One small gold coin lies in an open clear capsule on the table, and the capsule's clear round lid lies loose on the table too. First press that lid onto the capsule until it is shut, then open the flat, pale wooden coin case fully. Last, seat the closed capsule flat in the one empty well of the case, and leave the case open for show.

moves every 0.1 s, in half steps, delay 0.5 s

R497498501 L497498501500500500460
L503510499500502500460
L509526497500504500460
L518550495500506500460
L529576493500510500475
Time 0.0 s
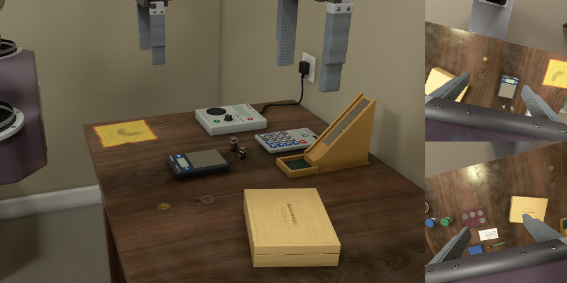C525 R529551409500600500467500594110e466483400 L467569498500600500467500594110e412469487

L537592491501512498500
L537598491499512497500
L537598491499514497500
L537598491499514497500
L537598491499512497500
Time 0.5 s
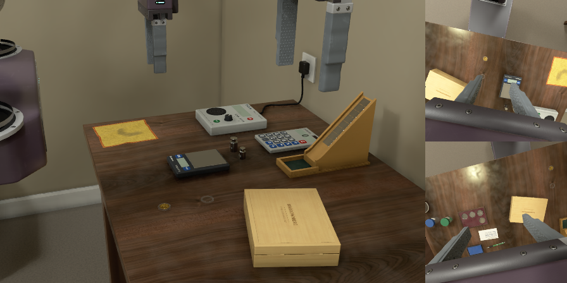C525 R529551409500600500467500594110e466483400 L471579497499600500471500596045e421473488

L537598491499512497500
L540598490499514497500
L540598490499514497500
L537598491501512498500
L537598491502512497500
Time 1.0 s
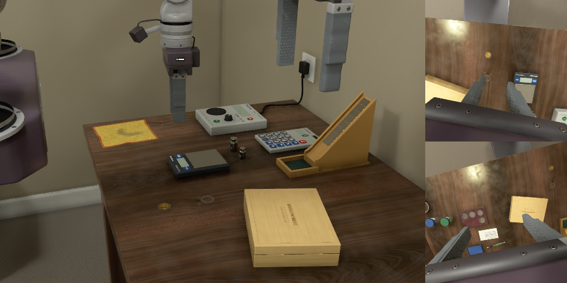C525 R529551409500600500467500594110e466483400 L482606495499600500483500599045e441489489

L532588492501510496500
L520574494499508497500
L511554498
L506534499
L500516500
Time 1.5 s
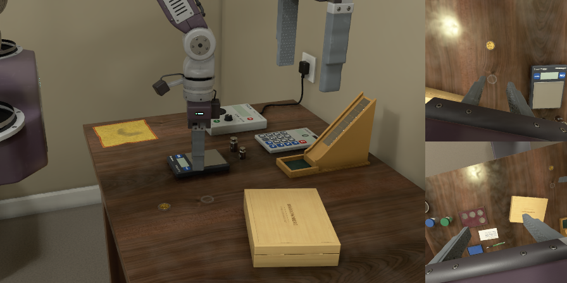C525 R529551409500600500467500594110e466483400 L492633492499600500495500600045e455513488

hold
hold
hold
hold
hold
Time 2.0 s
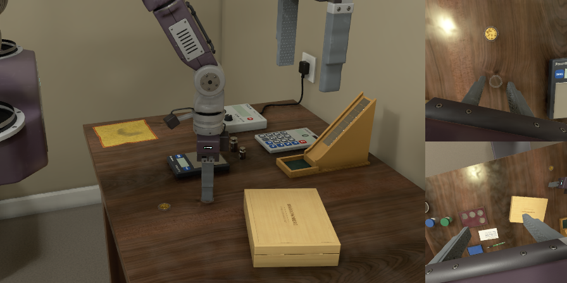C525 R529551409500600500467500594110e466483400 L496646491499600500498500600045e459526488

hold
L497496501
hold
L497498501
hold
L497500501500500500493
L498506499
L498516499
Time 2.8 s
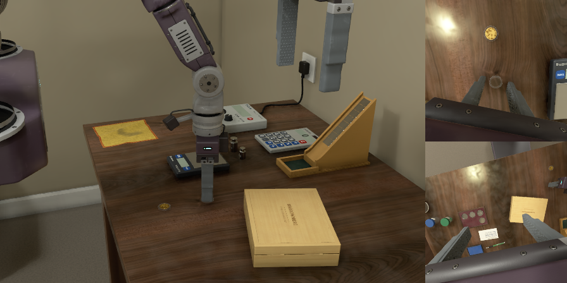C525 R529551409500600500467500594110e466483400 L495646491500600500498500600045e459526488

L500520500
L500514500
L499508502
L497502501
hold
L497500501500500500486
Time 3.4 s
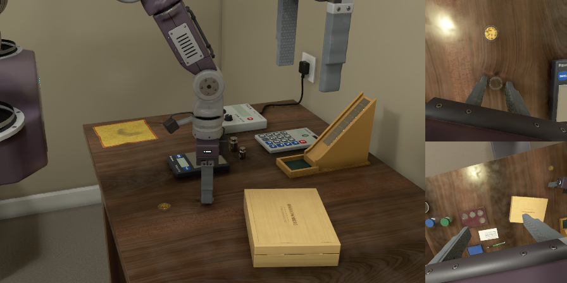C525 R529551409500600500467500594110e466483400 L495649491499600500498500600038e459529488

hold
hold
hold
hold
hold
L496492499500500500495
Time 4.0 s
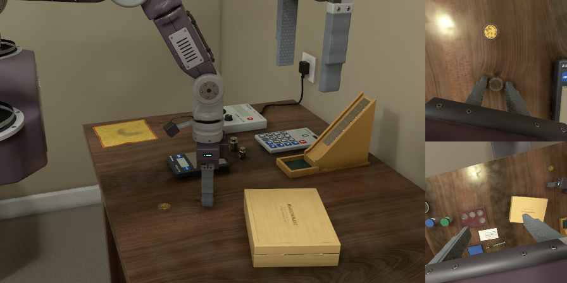C525 R529551409500600500467500594110e466483400 L496650491500600500498500600038e459530488

L488482497
L466474490
L443476482
L424484474
L414492470
L422500473
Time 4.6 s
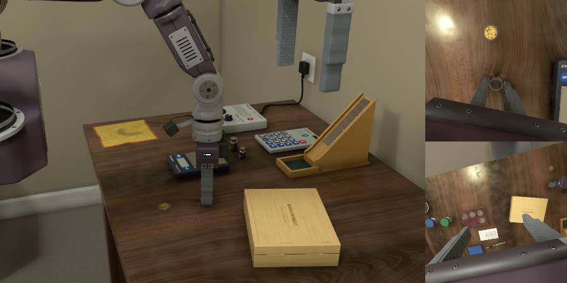C525 R529551409500600500467500594110e466483400 L495649491500600500498500600028e459528488

L438506481
L464512489
L486512496
hold
hold
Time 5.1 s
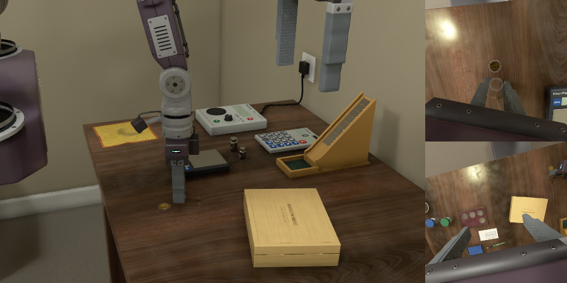C525 R529551409500600500467500594110e466483400 L476645484500600500498500600028e457516484

hold
L497502501500500500490
L499506502
L499508502
L499506502
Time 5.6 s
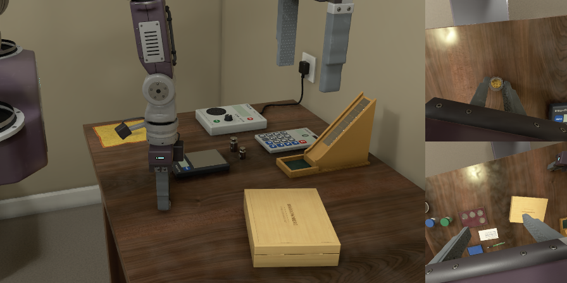C525 R529551409500600500467500594110e466483400 L472648483500600500498500600028e457518483

L497506501
L497508501
L497512501
L497516501
L497518501500500500500
L497518501
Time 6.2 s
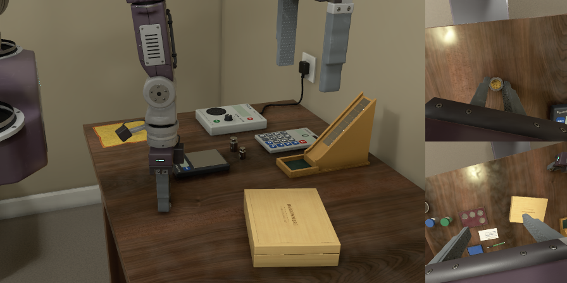C525 R529551409500600500467500594110e466483400 L472649483499600500498500600028e457519483

L497518501
hold
L497512501
L497504501
L497500501
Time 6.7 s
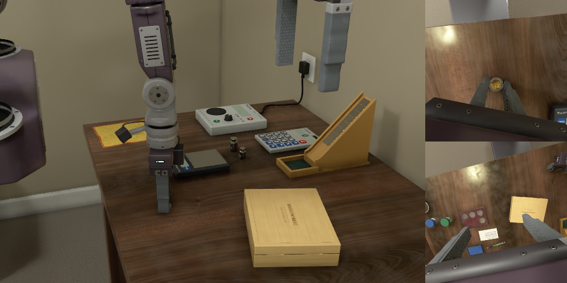C525 R529551409500600500467500594110e466483400 L472650483500600500499500600028e458520483

L497496501500500500510
L497494501500500500507
hold
hold
hold
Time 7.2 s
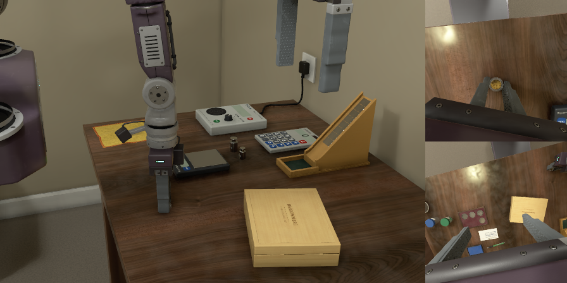C525 R529551409500600500467500594110e466483400 L472650483500600500498500600028e457519483

hold
hold
hold
hold
L504490501500500488500
